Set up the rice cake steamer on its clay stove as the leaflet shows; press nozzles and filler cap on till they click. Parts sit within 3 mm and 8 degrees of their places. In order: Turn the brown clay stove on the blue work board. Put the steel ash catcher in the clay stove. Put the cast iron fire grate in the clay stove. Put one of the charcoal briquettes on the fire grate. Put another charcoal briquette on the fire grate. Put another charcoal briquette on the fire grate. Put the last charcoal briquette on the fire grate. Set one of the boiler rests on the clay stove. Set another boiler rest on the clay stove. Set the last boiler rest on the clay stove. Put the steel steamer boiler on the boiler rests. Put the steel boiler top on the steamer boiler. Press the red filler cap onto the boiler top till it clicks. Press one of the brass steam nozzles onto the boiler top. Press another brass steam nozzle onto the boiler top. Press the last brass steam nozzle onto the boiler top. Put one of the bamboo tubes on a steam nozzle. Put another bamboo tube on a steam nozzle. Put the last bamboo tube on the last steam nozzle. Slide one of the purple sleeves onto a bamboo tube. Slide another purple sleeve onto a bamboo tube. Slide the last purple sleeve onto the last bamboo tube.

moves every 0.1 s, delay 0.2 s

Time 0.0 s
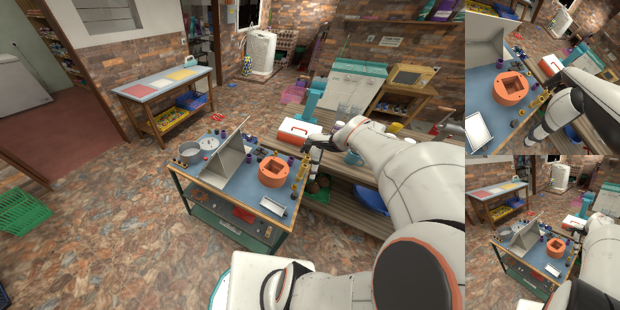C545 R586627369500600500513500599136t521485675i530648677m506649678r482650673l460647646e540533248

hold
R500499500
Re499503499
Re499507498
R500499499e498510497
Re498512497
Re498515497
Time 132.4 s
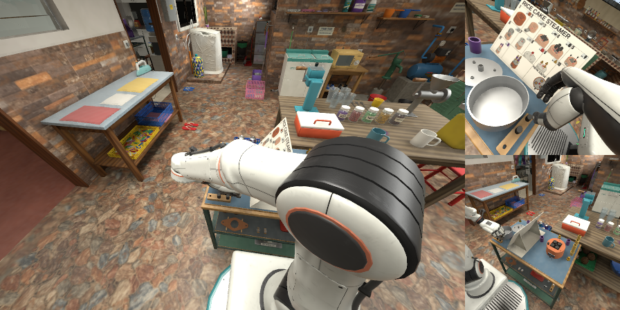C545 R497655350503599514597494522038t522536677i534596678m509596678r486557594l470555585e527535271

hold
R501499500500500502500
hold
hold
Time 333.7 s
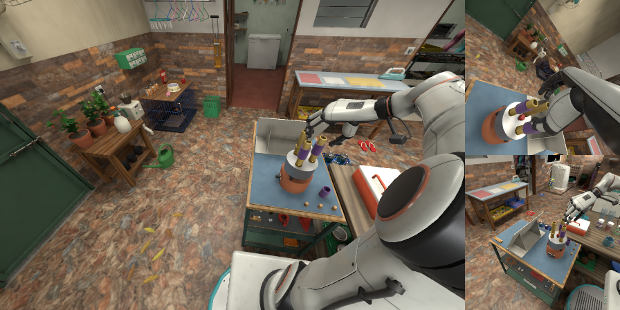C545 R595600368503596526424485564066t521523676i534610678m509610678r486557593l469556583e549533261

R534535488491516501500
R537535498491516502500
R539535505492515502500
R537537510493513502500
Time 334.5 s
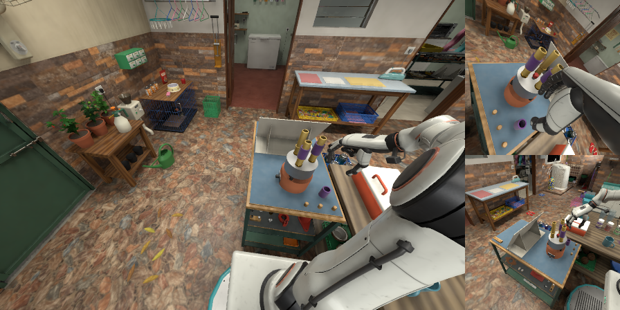C545 R623631365500600503457498590066t521523676i534610678m509610678r486557594l470555584e566537274

R508551503499503499500
R505552502500502499500
R502549501
R500539499
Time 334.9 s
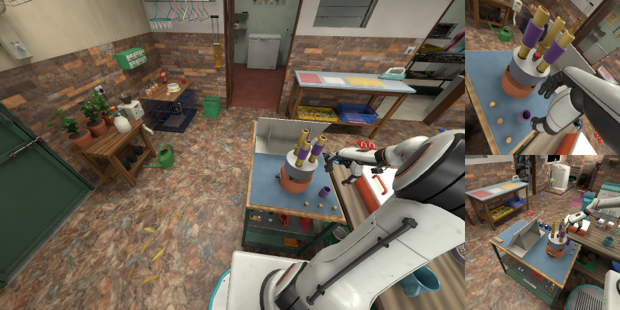C545 R628653367499600499463500593066t521523676i534610678m509610678r486557594l470555584e576542282

R499528499
R498514500
R498504500
hold
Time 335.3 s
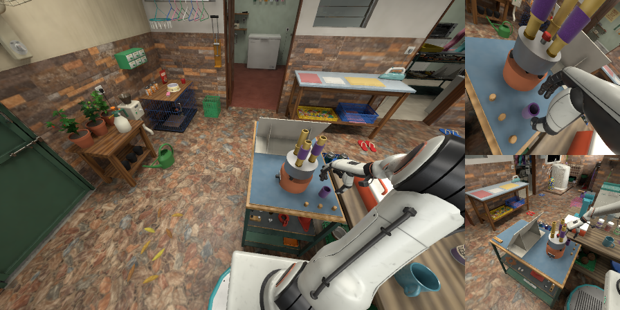C545 R629669367499600500464500593066t521523676i534610678m509610678r486557594l470555584e580546285

hold
hold
R500499499
R500505499t500505500i500495500m500495500
R501516500
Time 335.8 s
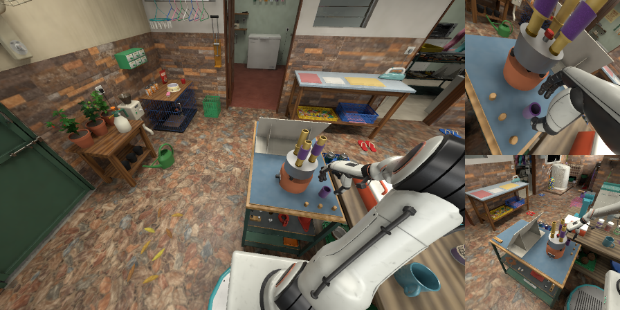C545 R628669367500600500464500593066t521523676i534610678m509610678r486557594l470555584e580546285

R500525500t500505500i500495500m500495500
R500526500t500504500i500495500m500495500
R500518499i500495500m500495500
R500507499t500503500i500495500m500495500
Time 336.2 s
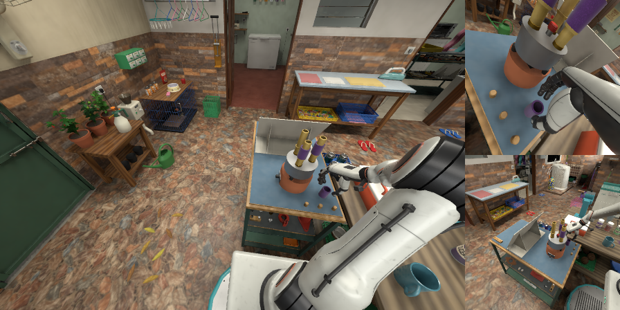C545 R629677368499600500464500593055t521528677i534605678m509604678r486557594l470555584e584549288

Rt500504500i500495500m500495500
Rt500504500i500495500m500496500
Rt500504500i500495500m500495500
Rt500504500i500495500m500496500
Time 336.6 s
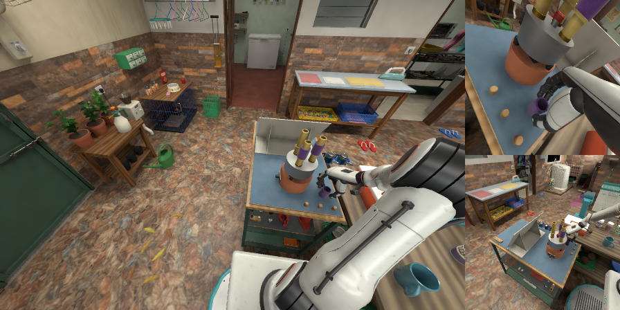C545 R629680367499600500464500593043t522533677i534597678m509597678r486557594l470555584e585550289

Rt500504500i500495500m500495500
Rt499500500i500498500m499500500
Rt500505499i499498499m500498499r500500499l500500499
Rt501512497i499496498m500496498r500500496l500501497
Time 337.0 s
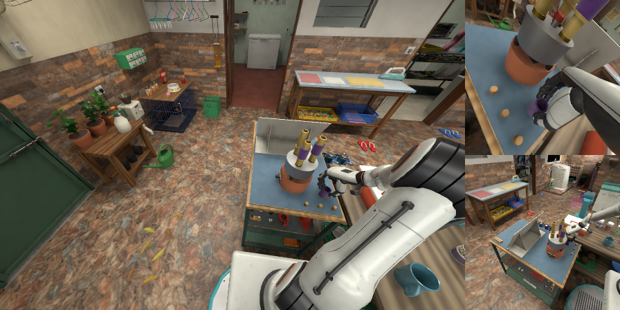C545 R629680368500600500464500593037t522535677i534593678m509593678r486557594l470555584e585550289

Rt501514497i499494498m500495498l501501496
Rr500500496l501501496
Ri499493499m500494499r500500496l501501496
Rm500494498r500500496
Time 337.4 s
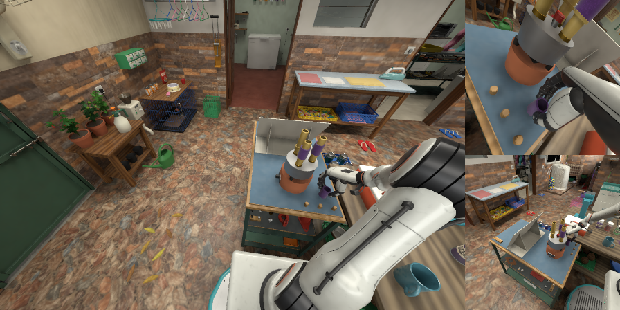C545 R629680367500600500464500593035t521537676i534593678m509593677r486557591l470556581e585550289

Rt502512497r500501496l500501497
R499494500t502513497i499493498m499494498r500501496l500501497
R499483499r500501496l500501497
R500470499t502514497m500494498r499501496l500501497
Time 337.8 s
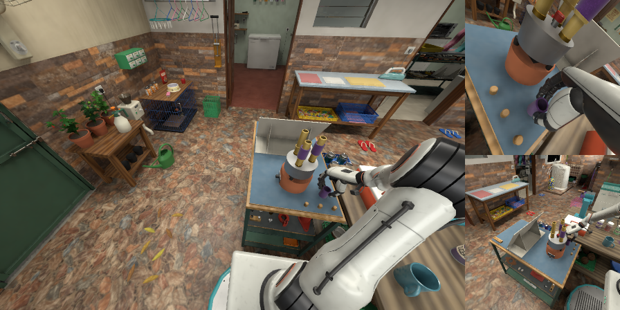C545 R629680368500600500464500593035t521537676i534592678m509593678r486557585l470558576e584549288

R500458499500501500500r499501497
R500451500
R500448500500500500500r500502499l500501499
R499448500
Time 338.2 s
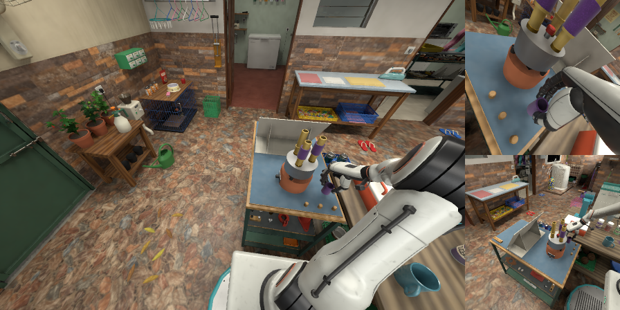C545 R629666367500600501465499594034t521537676i534592678m509593678r486558581l469559573e578544283

R499449500
R498448502r499502499
R497448502
R496448503
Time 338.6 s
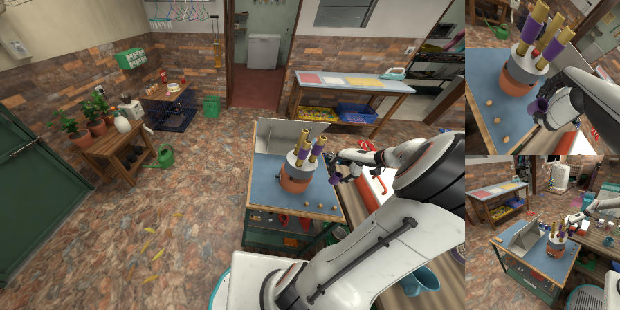C545 R629644368500600501464499593034t521537676i534592678m509593678r486560580l469560572e571539277

R494449505
R491449507
R489449509
R487451511
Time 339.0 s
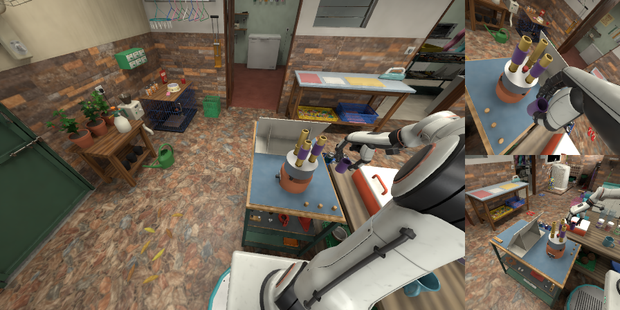C545 R626618370500600501464499593034t521537676i534592678m509593678r485561580l469560572e565537274

R484453514
R480458518
R474462521
R470467525
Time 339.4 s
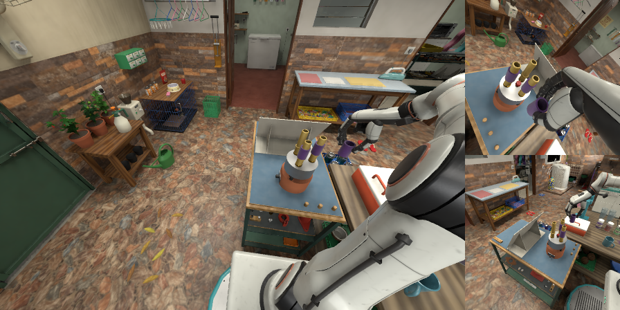C545 R619598376500600500464500593034t521537676i534592678m509593678r485561580l469560572e563536274

R466475528
R463482531501501500500
R462487532
R463494531
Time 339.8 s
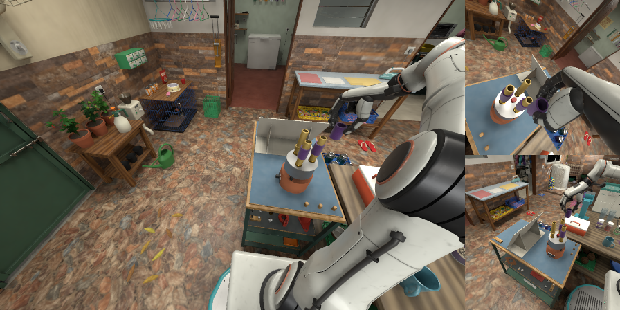C545 R607588387500600500464500593034t521537676i534592678m509593678r485561580l469560572e560537277

R464504530
R472512523
R484518512
R494516503
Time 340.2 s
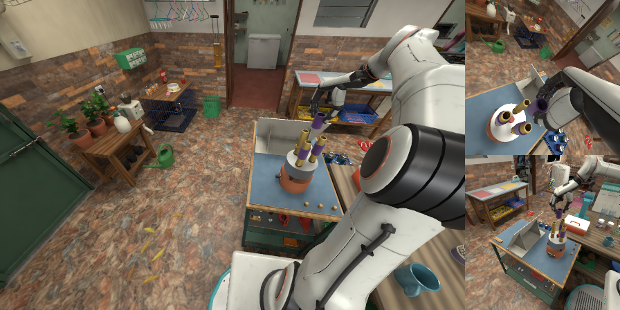C545 R591587400500600500465501594034t522537676i534592678m509593678r485561580l469560572e558537282

R499508500
hold
hold
hold
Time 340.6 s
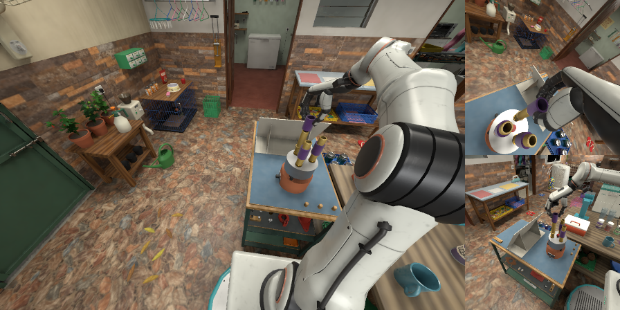C545 R588592402500600500465500594034t521537676i534592678m509593678r485561580l469560572e558537282

R500501498
R500503498
R499504498500500501500
R499504498
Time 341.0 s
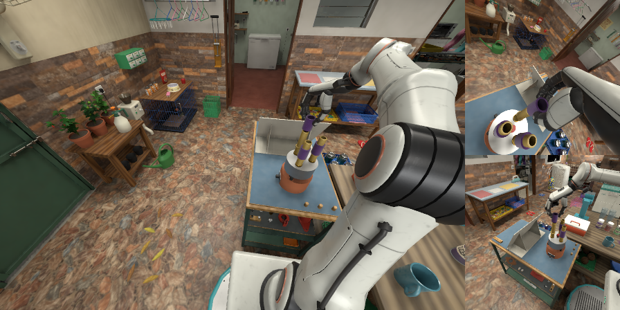C545 R589593402500600501465499594034t521537676i534592678m509593678r485561580l469560572e557537281

R499505498
R500505498
R500505499
R500504499
